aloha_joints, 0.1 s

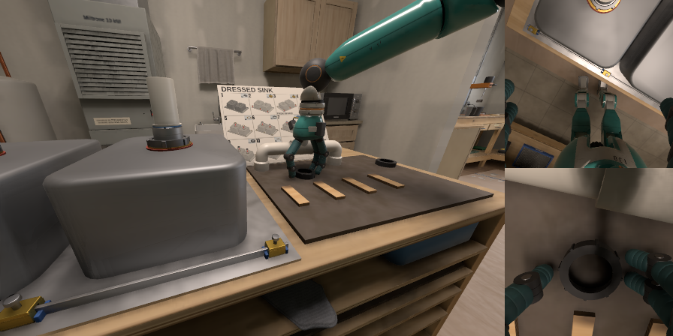R joints 66 103 -73 105 -81 66 -53, 381 -489 26, 0 1 -100, -33 -94 -1, 64, tips 0 -41 146, 12 40 147, -12 40 147. L joints 122 46 -66 77 -68 111 -25, 468 72 349, 0 0 -100, 0 -100 0, 126, tips 0 75 145, 12 -74 147, -12 -74 147. Torso joints 466. Base. Head -46 20. Camera 172 -67 196, 65 -67 -34, -72 -70 0
[2.132, 0.797, -1.156, 1.347, -1.195, 1.930, -0.443, 1.00, 0.000, 0.075, 0.145, 0.012, -0.074, 0.147, -0.012, -0.074, 0.147, 1.144, 1.791, -1.268, 1.831, -1.406, 1.150, -0.926, 0.51, 0.000, -0.041, 0.146, 0.012, 0.040, 0.147, -0.012, 0.040, 0.147, 0.466, 0.000, 0.000, 0.000, -0.800, 0.349]

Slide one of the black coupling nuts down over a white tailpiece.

[2.138, 0.798, -1.154, 1.347, -1.194, 1.932, -0.441, 1.00, 0.000, 0.075, 0.145, 0.012, -0.074, 0.147, -0.012, -0.074, 0.147, 1.178, 1.796, -1.301, 1.835, -1.403, 1.146, -0.927, 0.51, 0.000, -0.042, 0.146, 0.012, 0.041, 0.147, -0.012, 0.040, 0.147, 0.465, 0.000, 0.000, 0.000, -0.800, 0.348]
